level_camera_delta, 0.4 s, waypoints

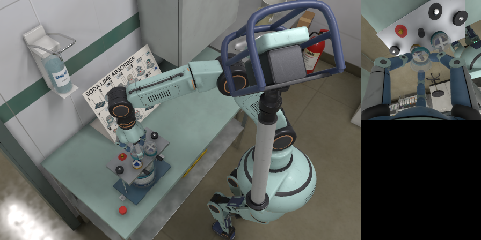R -159 986 597, 9 99 -6, 99 -9 -6, 43, tips 0 -29 146, 25 15 146, -27 16 146. Base. Camera 1283, 0 80 60, 100 0 0

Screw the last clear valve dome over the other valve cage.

R493511486499500501485t500517493i482489492m521487490 B500500500
